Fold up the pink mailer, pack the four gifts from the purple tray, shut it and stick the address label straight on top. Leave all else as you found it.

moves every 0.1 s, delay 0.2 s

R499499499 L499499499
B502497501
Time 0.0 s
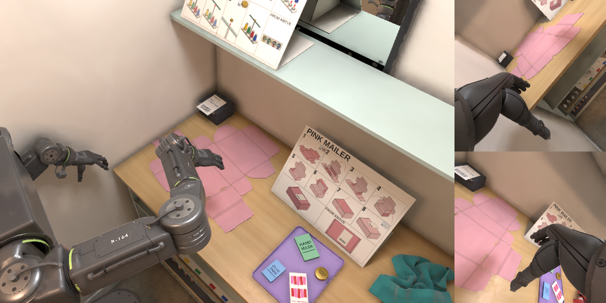C550 R483739425500600500584500554080t513490603i518589604m503590605r489590602l476588586e479673341 L382772447500600500416500446081t513510603i518411604m503410605r489410602l476412586e312742383

B508489504
B517478509
R504501497 B526467513
L506499497 B533459517
B538453519
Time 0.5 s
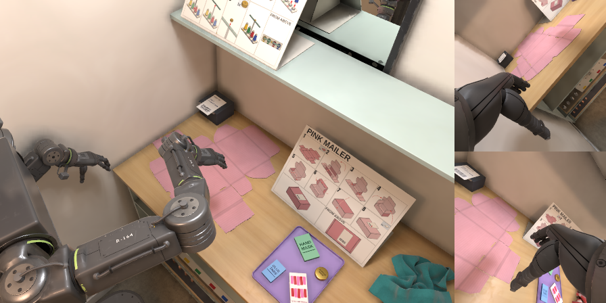C550 R489738425501600500583500556080t513490603i518589604m503590605r489590602l476588586e489673340 L388772445501600500417500444081t513510603i518411604m503410605r489410602l476412586e320743379

B541449520
B542448521
B540451520
B536455518
B530462515
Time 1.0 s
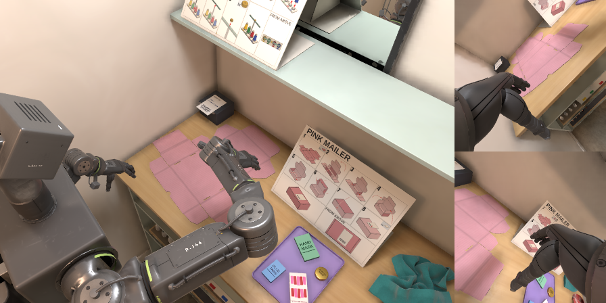C550 R516739423500600500579500562080t513490603i518589604m503590605r489590602l476588586e519674339 L413772436500600500421500438081t513510603i518411604m503410605r489410602l476412586e349743366

B523471512
B514482508
hold
hold
hold
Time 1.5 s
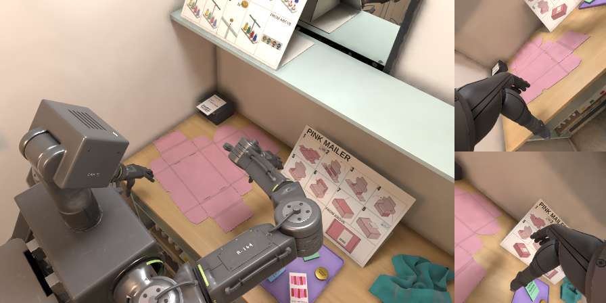C550 R530739423499600500576500564080t513490603i518589604m503590605r489590602l476588586e535673339 L426772432500600500424500435081t513510603i518411604m503410605r489410602l476412586e364742359

hold
hold
hold
hold
hold
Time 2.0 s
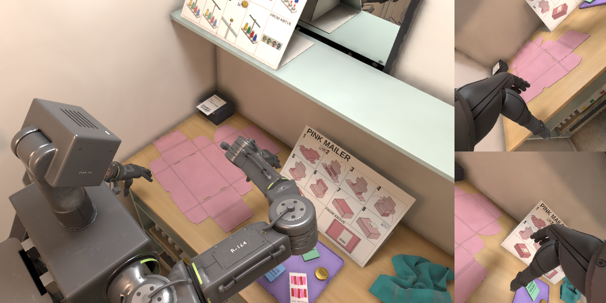C550 R528739424500600500577500564080t513490603i518589604m503590605r489590602l476588586e535674339 L425772433500600500424500435081t513510603i518411604m503410605r489410602l476412586e364743360

hold
R513500511508494509500 L507496520502502499500e491504532
R526502523515486518500 L518493540505504498500e485505562
R520511529521472520500 L531495555506507497500e492508580
R499520528524461514500 L539500557505511496500
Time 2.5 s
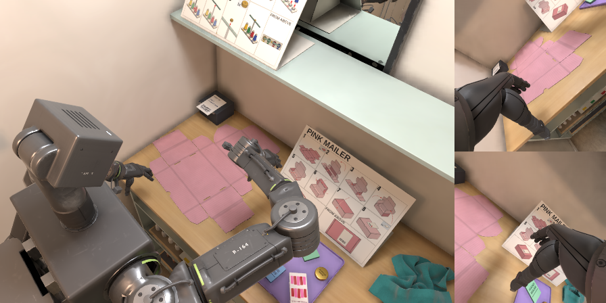C550 R532739428488599508570503571080t513490603i518589604m503590605r489590602l476588586e537676337 L428771440501600503422503438081t513510603i518411604m503410605r489410602l476412586e362743368

R479526522530456503500 L541510555502516498500
R471527514535458494500 L537515555500521500500
R477527503539467487500 L524510558502521502500
R489528493537478484500 L511499563504518501500
R508534488524496485500 L503488566506511500500e515486555
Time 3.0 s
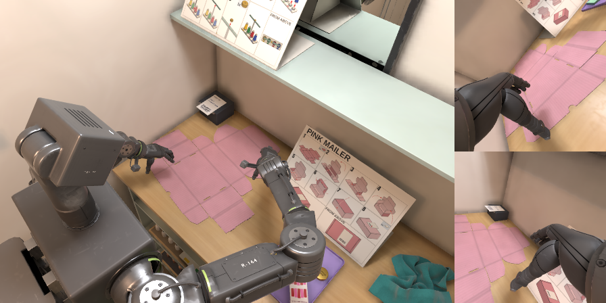C550 R526749437476591535526471592080t513490603i518589604m503590605r489590602l476588586e539692329 L443775461503600504410504456081t513510603i518411604m503410605r489410602l476412586e366745401

R523540490509514488500 L502485566506505499500
R526545498493529493500 L510495561502499502500
R518547505482538498500 L517509557497496507500
R497547506473540503500 L522522555496493511500
R475547502466539506500 L522526555498491513500
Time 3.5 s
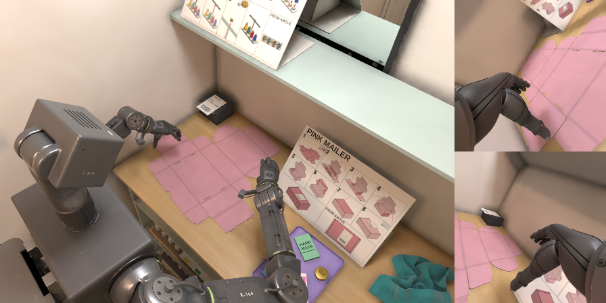C550 R533764436497589546533458584080t513490603i518589604m503590605r489590602l476588586e527724322 L446773488501600508407504464081t513510603i518411604m503410605r489410602l476412586e376739422

R449543492460532510500 L517525557504489514500
R434537483459525513500 L510520555508488514500
R444523483469515511500 L505512540509491510500
R466510488 L502505520506495506500
R487502494493502502500
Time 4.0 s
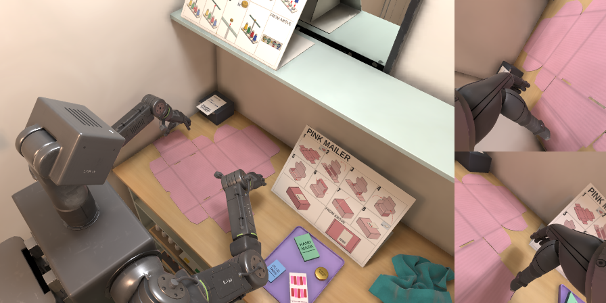C550 R515782433494600498570506571080t513490603i518589604m503590605r489590602l476588586e508732340 L452783512482598509414488450081t513510603i518411604m503410605r489410602l476412586e397733436

hold
hold
hold
hold
hold
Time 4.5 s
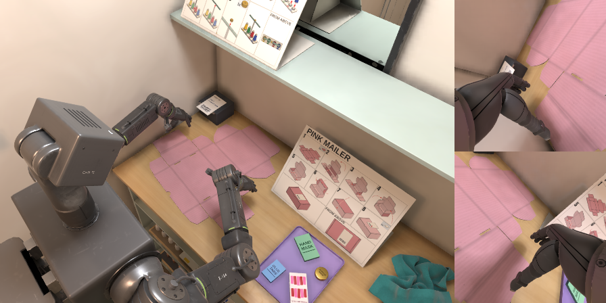C550 R512783431492599492571512569080t513490603i518589604m503590605r489590602l476588586e506731342 L452783513479597511415488449081t513510603i518411604m503410605r489410602l476412586e399732437

R500498498
L500498497
hold
hold
hold
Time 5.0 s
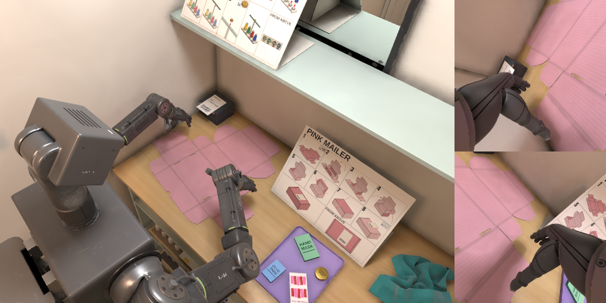C550 R512783431492599492571512569080t513490603i518589604m503590605r489590602l476588586e506731342 L452783513479597511415488449081t513510603i518411604m503410605r489410602l476412586e399732437

R497520500e497498505 L500520498
R495540501e494496511 L501540497500501500500
R495550500500501500500e491495514 L501550496
R497544499e490495514 L501544496
R497532498e491496511 L500532496
R498522498e492497509 L498522495
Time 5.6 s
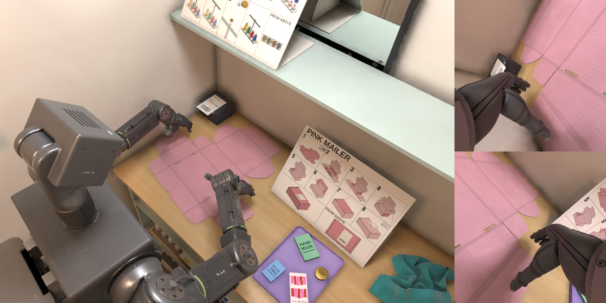C550 R511795432492599491571512569080t513490603i518589604m503590605r489590602l476588586e504730346 L453795513479597511415488450081t513510603i518411604m503410605r489410602l476412586e404733436

R498512498e495498506 L499512496
hold
hold
hold
R499500499 L499500497
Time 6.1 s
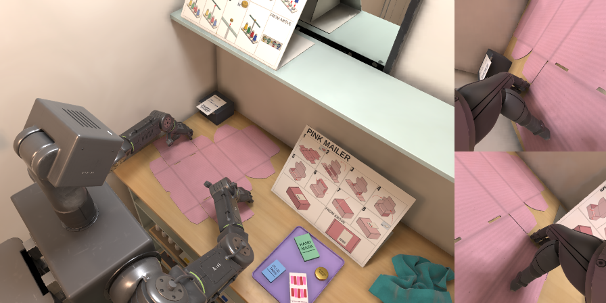C550 R510802432492599492572511569080t513490603i518589604m503591605r489590602l476588586e503729348 L452802512480597512414489449081t513510603i517410604m502410605r489410602l476412586e406733435

R497498498m500499501e502497501 L498497495
R496498496e505496500 L497497492m502500501
R495498493e508497498 L496497489499500500500m502501501
R496498488500499501500m501498501e510500492 L494498485498499500500
R496499483500498501500e512503487 L493498480498499499500m501502501
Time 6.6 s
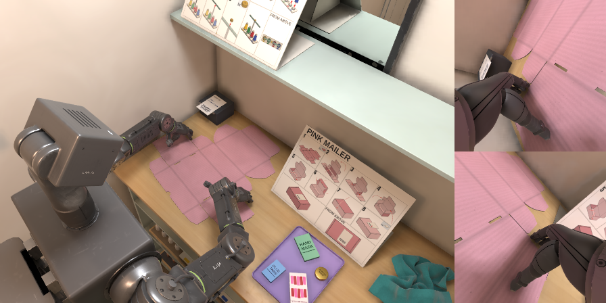C550 R509802432492599492572511569080t513490603i518589604m503591605r489590602l476588586e504729347 L452802511480597512415488449081t513510603i517410604m503409605r489410602l476412586e403735434

R496499477m500498501 L491498474497498499500m501502500
R496499473500497500500m500499500 L489499469497498498500i501501500
R495499469499497500500m499500500 L487499464496498498500m500501500
R494500466499497500500 L485499460495498497500m499499500
R494500463500497501500 L484499457495498497500
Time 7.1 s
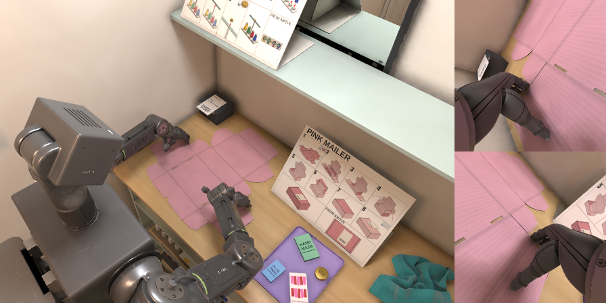C550 R508802424492599492570511570080t513490603i518589604m504589606r489590602l476588586e511731339 L449802502482598508415488448081t513510603i518411604m504411606r489410602l476412586e393740427

R494500461500497501500 L483499455495497497500i501501501
R494500459500496501500m501500499 L483499453495497497500
R493500459499496500500 L483500452494497497500e471509468
R493500459499496500500e515500468 L483500452494497497500i500501500e473507467
R493500460500496500500e514499469 L483500453494497497500i500501500e474505466
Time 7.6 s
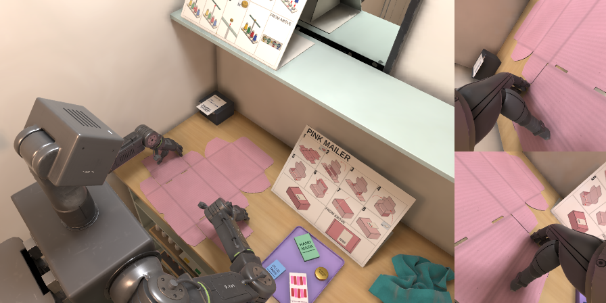C550 R505801409492599492566512574080t513490603i518589604m503590605r489590602l476588586e517734324 L442802484486599501417489445081t513510603i518411604m503410606r489410602l476412586e379744415

R494500461 L483500454495498497500
R494500463500497501500m500500501 L485500456496498498500
R494500466499497501500 L486500458498498499500i500497499
R494500469499497500500m499499501 L488500462499497500500i500496499
R495500473499497500500 L489501467i500495498
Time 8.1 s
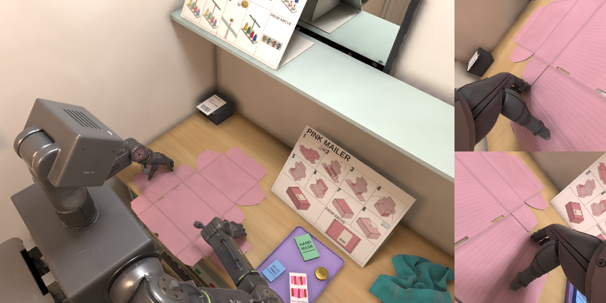C550 R502801393493599491563511577080t513490603i518589604m504591605r489590602l476588586e522733311 L435802465490599494418488443081t513510603i518415605m503410605r489410602l476412586e368745401

R496500477 L491500473499498500500
R498500483 L493500479i500498499m500501500
R498500488500499500500m500497500 L496500486499499500500
L498500492i500501501
L499500496m500502500
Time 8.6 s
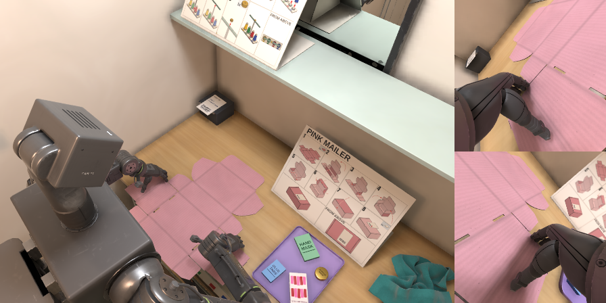C550 R500801384493599490560512579080t513490603i518589604m503591605r489590602l476588586e523733304 L431802453491599493420488441081t513511603i518409603m503409605r489410602l476412586e363745392

hold
Li500502501
Rm500498501
hold
R501494500 L500494499t500495501i500509501r500506500l500504502
R502483501 L502482501t500489501i500512501m500501500r500511500l500508504
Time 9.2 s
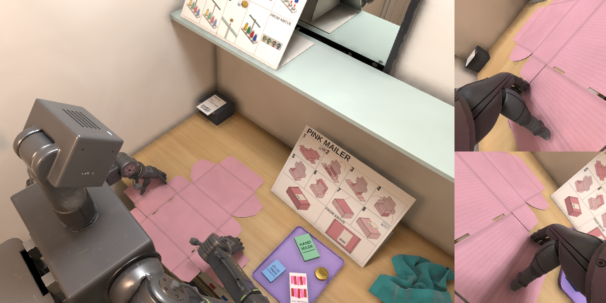C550 R500801383493599491560511579080t513490603i518589604m503590605r489590602l476588586e523733303 L431802452491599493420488441081t513510603i518410604m503410605r489410602l476412586e363745391

R506477503500498500500e511488502 L507477493501502500500t500488501i500512501r500512500l500508504
R509480504501495500500m500501500 L515482478501504499500t500487500i500511500r500512500l500506503
R515489504502490499500 L525492455502508498500t500495500i500505500m500499500r500505500l501507503
R520495505504483498500 L536497434502512497500t500495500i500504500r500505500l501507502e506506465
R526497505505476498500 L543499419502515496500t500495500i500502500m500503500r500501500l500502501e509506458
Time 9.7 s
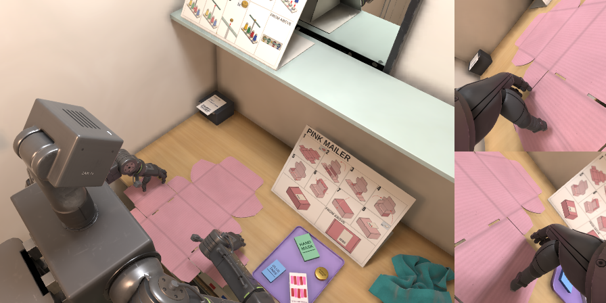C550 R502795384494599491557511581080t513490603i518589604m503588606r489590602l476588586e527729303 L434796449491599494419489443065t513496605i518426605m503411605r490424602l476421590e362745389

R531498504507468497500 L547499412502517495500t501481499i500508500m500508501r500499500l500499500e512506456
R536498504508461498500 L544499418502516495500t500498500i500502500m500505500r500502500l500501500e511504461
R540499505510454499500 L537499432502513495500m500508500r500503500e507502477
R540499505511455500500 L525502453501509497500i500497500m500511500e502500492
R535498505511461501500 L513506474500505498500m500512500
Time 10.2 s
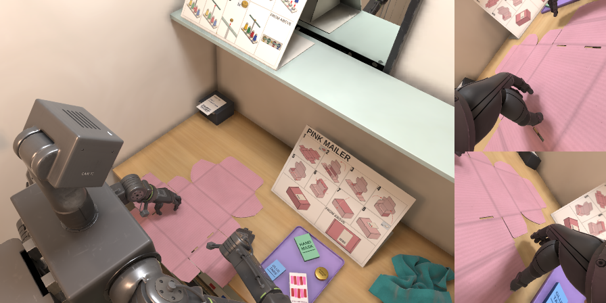C550 R514795386500600497520503598080t513490603i518589604m503589606r489590602l476588586e535717300 L451796417495600499408495460049t513485604i518432605m503417606r490426602l477426592e366747373

R531498505509469502500 L504510490t500490499i500505500m500501500
R531497505508474501500e507438568 L500511497t501476496i500513499m501500500
R533495504507476500500e499459556 L498512500t500502500i500499500m500502500
R526496501504480500500e495481534 L499510500
R512498498501486501500e496495516 L499506499
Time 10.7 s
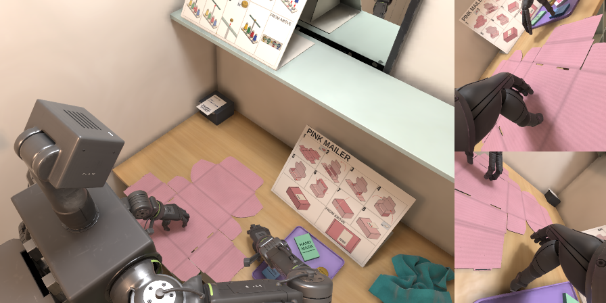C550 R528795389496599511469488594080t513490603i518589604m503589606r489590602l476588586e542694320 L456799408497600500406497466034t513477603i518437605m504425605r490429602l477427592e366747373

hold
hold
hold
hold
hold
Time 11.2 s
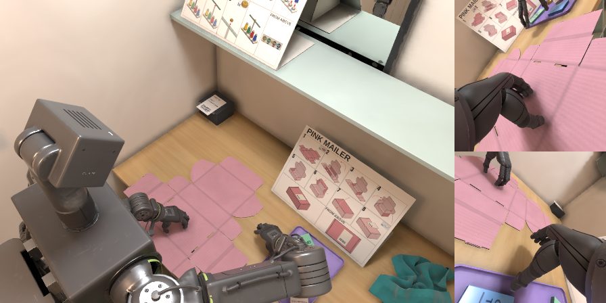C550 R533794389494599513455486588080t513490603i518589604m503589606r489590602l476588586e541693324 L456801407498600499406498466050t513492605i518430605m503429606r490429602l477427592e366747373

hold
L499499500
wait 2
Rt504502501i500502499m500501499
Rt528520501i501508497m500508499r500503499
Rt548546491i503521488m500516496r499510496l498503498
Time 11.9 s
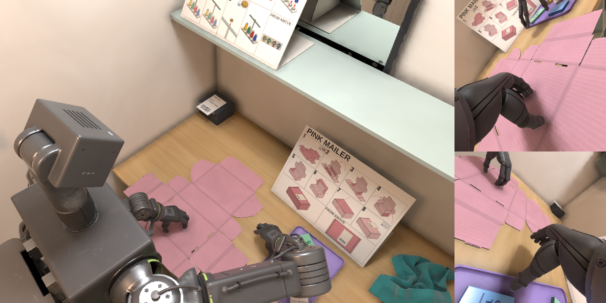C550 R532794389494599512455486588080t513490603i518589604m503589606r489590602l476588586e541693324 L456801408498600499406498466050t513492605i518430605m503429606r490429602l477427592e366747373

Rt546569474i504529480m500528489r497520490l495508494
Rt516577461i504525480m501531483r497523486l491514488
Rt491559466m501520487r497517489l492513487
Ri501505494m500510492r498513489
Rt486512494m500505495
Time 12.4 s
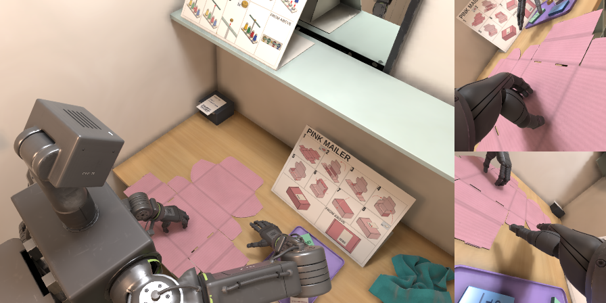C550 R532794389494599512455486588034t562574570i522618585m504624591r486614589l469599577e541693324 L456801408498600499406498466050t513492605i518430605m503429606r490429602l477427592e366747373

Rt492505498r499505495l499503496
R501504503500498500500l499502497 L500503502
R505512508501496500500 L502508504
R509520511502493501500e487527516 L503512506
R510523513502492501500e484535515 L502512504
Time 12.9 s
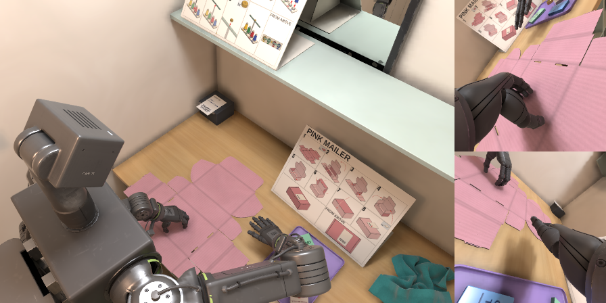C550 R533795390493599513454486587024t547587563i522618585m504629586r485622582l467601574e540694326 L456801408498600499406498466050t513492605i518430605m503429606r490429602l477427592e367747374

R508523511502493501500e483536512 L500511502500500500500
R505521510501495501500e483532509 L498511501501500499500
R503519508501497500500e486530506 L497510501504500498500i499496501
R501516507 L496510500507500495500i499495501m500496501
R499515505 L496509499510500492500i499494500m500496500
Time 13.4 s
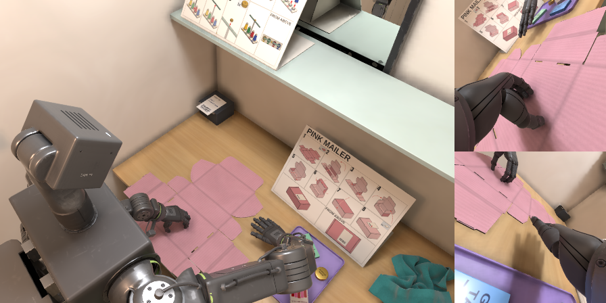C550 R536805394490599514446483582023t547587563i522618585m504629586r485622582l467601574e533708331 L457802409501600502406502466047t513492604i518433605m503431605r490429602l477427592e367747374

R497513504 L495510499512500489500i499493500m500497500
R496512504500500500500 L496510499512500489500e489492487
R497509504e491514501 L496510500511500490500i499493500e491493491
R489508511e491514502 L498510500509500492500t499500501m500499501e494495494
R476506523501499501500e489513505 L499510501506500494500t499501501i500494500m500500501
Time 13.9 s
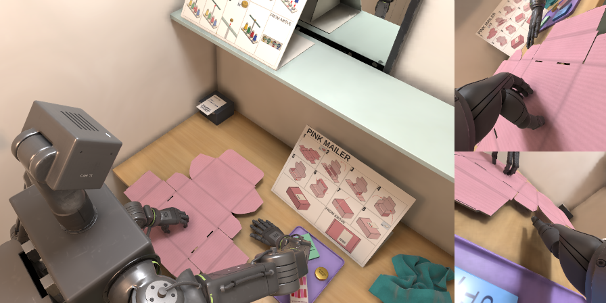C550 R535810395490598515445483582023t547587563i522618585m504629586r485622582l467601574e529715333 L456802408514598515407519468049t513491604i517431605m503428605r490429602l477427592e362744369

R461504535502499501500e486513511 L499510502504500496500i500494500
R451503543502498502500e480514515
R448499545503498502500e479511519 L499511503i500499500m500500501
R448496543504498502500 Lt499495500i500502500m500501500
R457494537505498503500 L500511503499500501500t500488499i500507500m500503500
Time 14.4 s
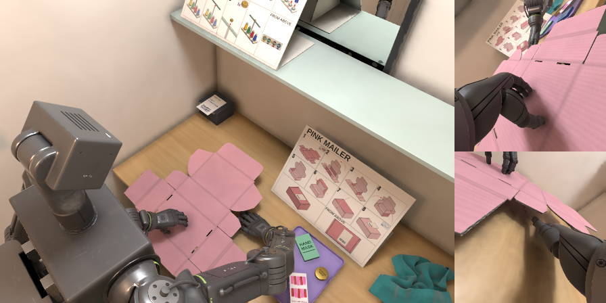C550 R521812408488598516444480580023t547587563i522618585m504629586r485622582l467601574e522721337 L456802408520596521409526469053t513492605i517424605m503428605r490429602l477427592e361743367

R471497527504497503500 L500511503497500503500t501481498i500511500m500505500
R483497517504497503500 L501511504494500506500t501480497i500512500m500506500
R489494507505496504500 L502511505491500510500t501482498
R490489500503495502500 L502511505488500513500t500491499i500511500m500505500
R490485494499494499500 L501511504487500514500t500501500i500509500m500503500
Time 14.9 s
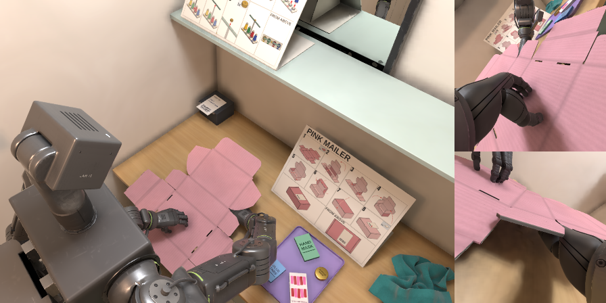C550 R508810419483596522442472577023t547587563i522618585m504629586r485622582l467601574e515723343 L457802409516597516408520468040t514480603i517426605m503429604r490429602l477427592e361744370

R488482489495493495500 L499511503487500514500t499506501i500507501m500501501
R486481484492493493500 L498511502489500513500t499507501i500505501
R483483479491494492500e525465497 Lt499508501m500499501
R481487476490495491500t504500498e520467499 L496510500496500507500t499509501i500503500
R480492475492497492500t506500497
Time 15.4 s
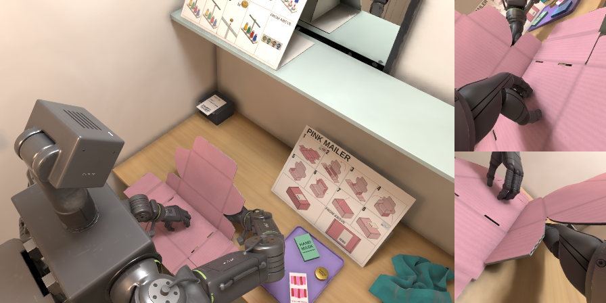C550 R504804414487598515434480573022t541588564i522618585m504629586r485622582l467601574e525713341 L458803409502600501406502467037t514480603i518428605m504432605r490429602l477427592e365747378

R479499476494498495500 Lt499509501m500498501
R481504479
R483508483498499499500t508498498 Li500503501
R488508488t509498498
R491507492t510497499 Lt499507501
